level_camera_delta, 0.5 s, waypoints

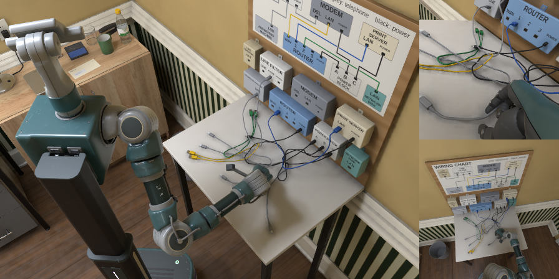R 68 1230 815, -22 97 13, 49 -1 87, 9, tips 15 30 124, 15 64 125, 7 43 74, -10 40 65, -22 40 57. Base. Camera 1248, -6 76 65, 100 8 0

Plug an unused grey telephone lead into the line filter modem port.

R500467500500500500501t500500500i500501500m500500500r500500500l501499501 B500500500
